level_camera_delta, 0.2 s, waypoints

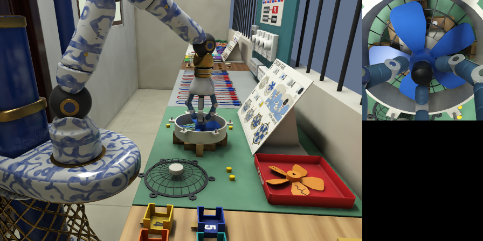R 74 351 895, 0 100 0, 80 0 -60, 38, tips 0 -27 146, 23 12 146, -24 13 146. Base. Camera 1256, 0 38 93, 100 -1 0

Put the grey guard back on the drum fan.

R500486500500500500501t500501501i500500500m500500500 B500500500
